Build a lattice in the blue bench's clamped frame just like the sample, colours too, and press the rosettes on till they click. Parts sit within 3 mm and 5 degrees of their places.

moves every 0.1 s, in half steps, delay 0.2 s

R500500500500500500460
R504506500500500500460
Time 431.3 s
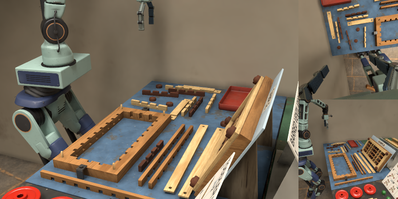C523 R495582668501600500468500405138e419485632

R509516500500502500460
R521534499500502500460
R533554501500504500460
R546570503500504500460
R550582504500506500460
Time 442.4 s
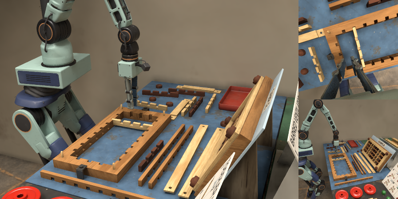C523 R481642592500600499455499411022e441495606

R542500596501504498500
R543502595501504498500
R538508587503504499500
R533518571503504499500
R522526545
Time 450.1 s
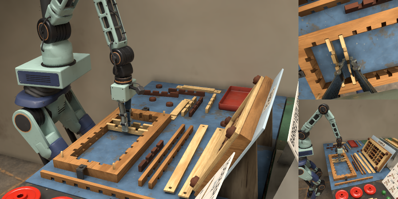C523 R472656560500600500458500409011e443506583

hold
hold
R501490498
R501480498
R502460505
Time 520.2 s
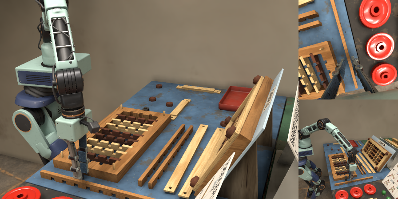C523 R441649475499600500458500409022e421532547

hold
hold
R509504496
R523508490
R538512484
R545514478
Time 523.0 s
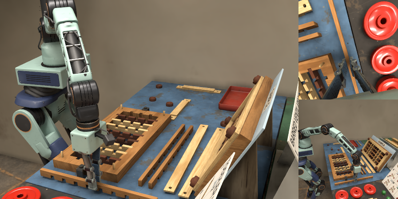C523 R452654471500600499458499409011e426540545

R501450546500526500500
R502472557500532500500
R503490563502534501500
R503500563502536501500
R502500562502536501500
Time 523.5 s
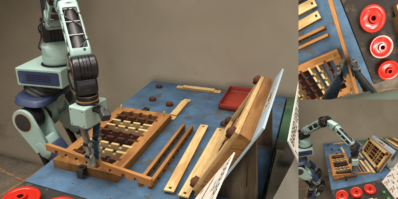C523 R452640483500600499437499422011e427524554

R502498562502536501500
R502500562502534501500
R503500563502534501500
R502500562502536501500
R502500562500536500500
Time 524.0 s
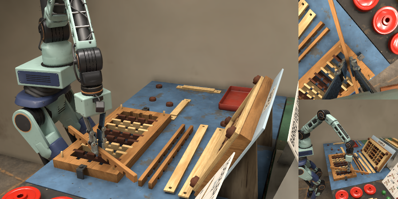C523 R453640498500600499417499445011e431514564

R503500563500534500500
R503498564502536501500
R503498563503536499500
R502500562501534498500
R502500562502534501500
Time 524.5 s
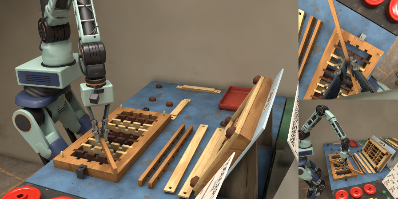C523 R453640517500600499402500480011e434506574

R502500562502536501500
R504500561502536501500
R502500562502534501500
R502498562502534501500
R502500562500536500500
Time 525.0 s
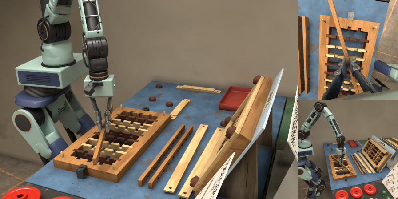C523 R454640532500600499401500510011e436501585

R503504560500534500500
R501516550502526501500
R501528537502520501500
R501532519
R500526504500502500500
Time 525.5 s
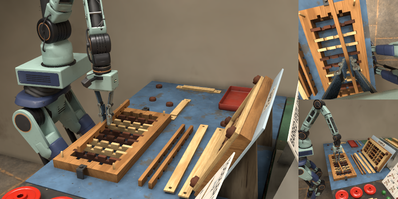C523 R455644548500600499409500541011e439499592

R500516500
R500508500
R500502500
hold
hold
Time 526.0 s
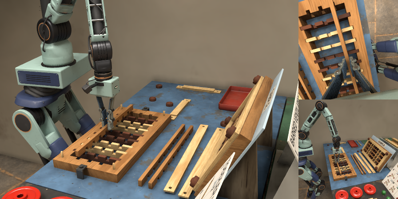C523 R455648549500600499409500542011e441501589

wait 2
R500504500
R500508500
R500510500500502500500
R502508501
R500506500
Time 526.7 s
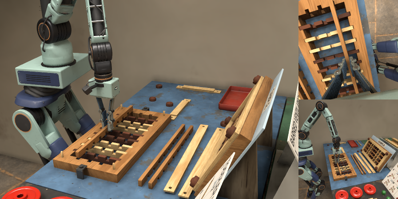C523 R455649549500600499409500542011e441502588

R500504500
R501504498
hold
R500502500
R497504501
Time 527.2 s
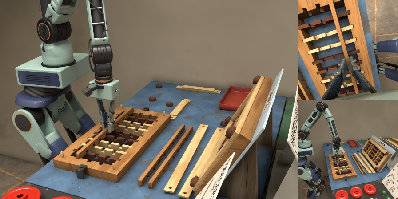C523 R455651549500600500409500542011e442503587

R497506501
R500508500
R502514501
R500518500
R500518500
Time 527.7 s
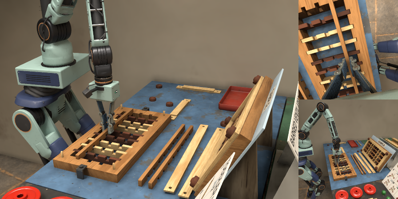C523 R455654549500600499409500542011e443504586

R500514500
R500508500
R500506500
hold
hold
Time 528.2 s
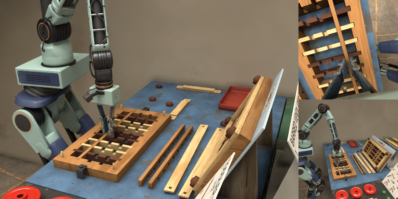C523 R455656549500600499409500542011e444506583

R500504500500500500511
hold
hold
hold
R500492500
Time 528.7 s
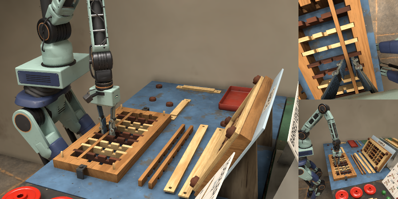C523 R455657549500600499409500542022e444506583

R500478500
R505458498
R516434495
R544436485
R575462473
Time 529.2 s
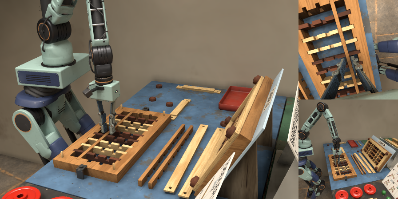C523 R456647549500600499409501542022e441501590

R595486464
R604498464
R603500463
R605500462
R604502461
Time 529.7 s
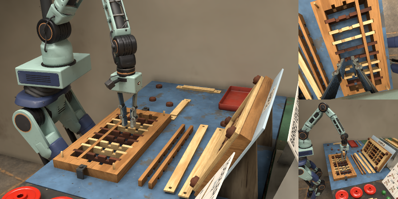C523 R481642540499600499409500542022e452508592

R603502463
R596506467
R583514471
R558524479
R526530489
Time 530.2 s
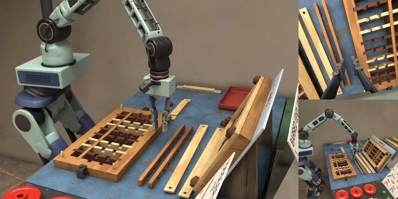C523 R509644530499600500409499542022e465523588

R506524497
R500514500
R500506500
hold
hold
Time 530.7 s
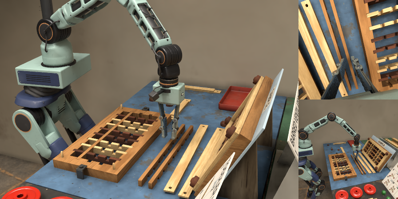C523 R511649529500600499409500542022e467528586

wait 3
R494504490
R489508478
R483512464
R482516457
R482524466
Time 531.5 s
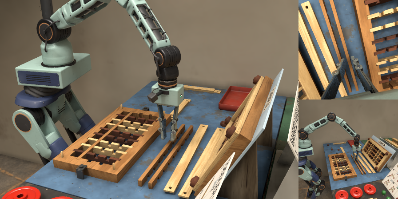C523 R510650526500600499409500542022e466530583

R490528481
R495528493
R499524497
R500516500
R500508500
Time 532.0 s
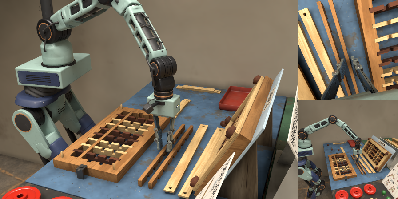C523 R506657519500600499409500542022e466535578

hold
hold
R500500500500500500478
hold
hold
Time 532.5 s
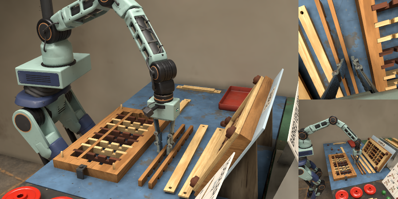C523 R506658519500600499409500542019e467536578

hold
hold
hold
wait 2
R500486500
R500470500
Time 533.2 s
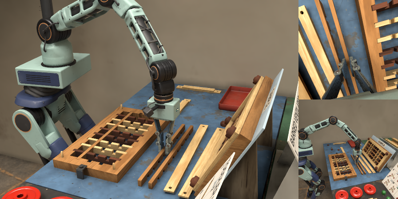C523 R506658519500600499409500542011e467536578

R497446501
R491430504
R468432522
R441450539
R422474550
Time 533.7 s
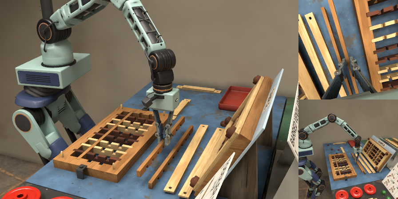C523 R505645520500600499409501542011e462525583

R416490553
R415500555
R418504554
R432516544
R455528531
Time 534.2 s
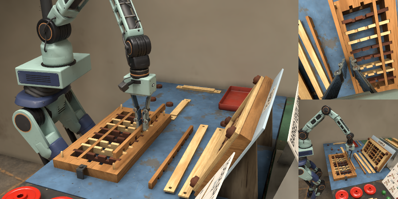C523 R481641536501600499409501542011e451508590

R479532514
R494526503
R498518499
R500508500
R500502500
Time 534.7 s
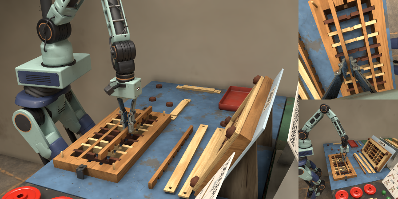C523 R475648540500600499409500542011e451509589

hold
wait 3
R500504500
R500508500
R500508500
R500506500
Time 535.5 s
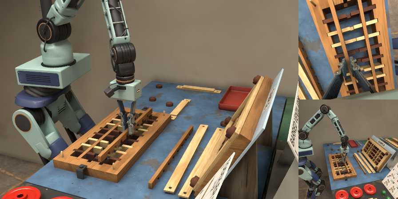C523 R475649540500600499409500542011e451509588

R502506501
R502506501
hold
R501502498
R500502500
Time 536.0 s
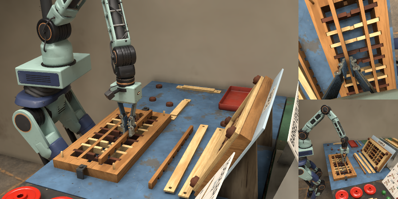C523 R475651540500600499409500542011e452510587

R497504501
R498506499
R500508500
R500514500
R500518500
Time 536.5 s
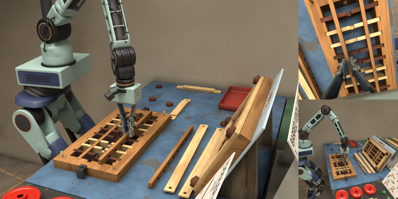C523 R475652540500600499409500542011e452511587

R500518500
R500512500
R500508500
R500506500
hold
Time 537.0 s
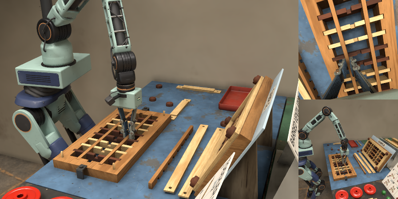C523 R475656540500600499409500542011e454513585

hold
R500504500500500500511
hold
hold
hold
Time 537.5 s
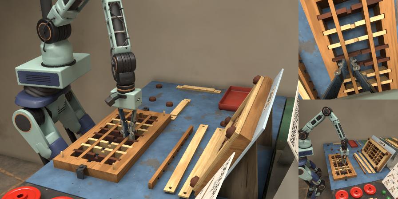C523 R475657540500600499409500542022e454514585

R500492500
R500480500
R505458498
R516434495
R540434487
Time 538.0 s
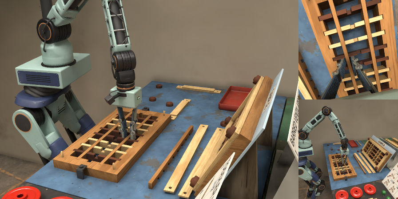C523 R475652540500600499409500542022e453511587

R573460477
R597486469
R603498468
R603500468
R603502466
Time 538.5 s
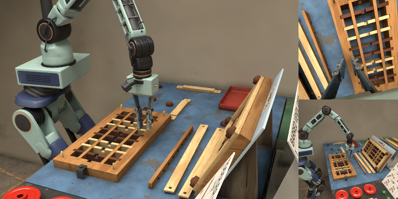C523 R495642533499600499409500542022e459515590

R595508468
R584516474
R557522482
R525528491
R505524498
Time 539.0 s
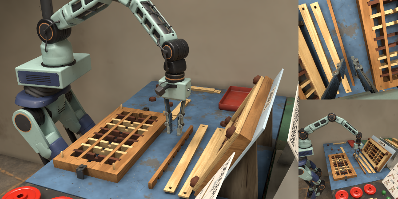C523 R519646526499600500409499542022e469533585

R500516500
hold
hold
R500500500
hold
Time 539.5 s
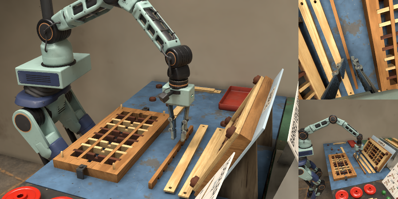C523 R519649526500600499409500542022e470535584

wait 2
R495504488
R490506477
R483512464
R479514458
R481522463
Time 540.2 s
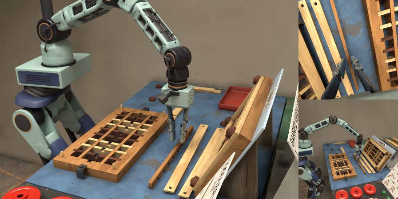C523 R518650523500600499409500542022e469537581

R489528478
R497528492
R499524497
R501516498
R500508500
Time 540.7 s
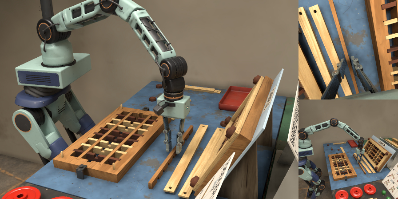C523 R514657516500600499409500542022e468542577

R500504500
hold
hold
R500500500500500500478
hold
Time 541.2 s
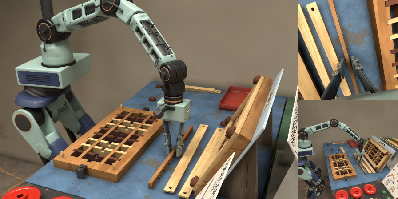C523 R514658516500600499409500542022e469543576

hold
hold
hold
hold
hold
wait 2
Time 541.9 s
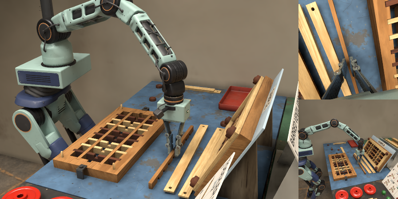C523 R514658516500600499409500542011e469543576

hold
R500488500
R500472500
R497448501
R494432503
R470432518
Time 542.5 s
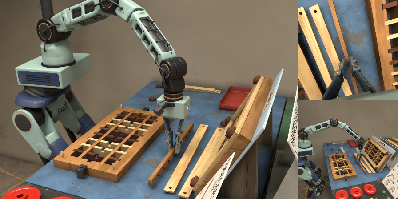C523 R514652516500600499409501542011e468539578

R444446534
R425470544
R417490547
R413500550
R413498550
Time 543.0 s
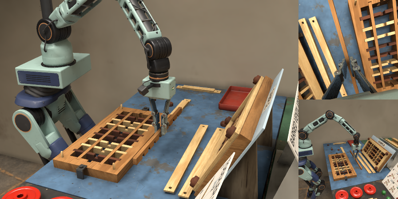C523 R498641525501600499409501542011e459519585

R413498550
R415500550
R415502550
R420504546
R436516537
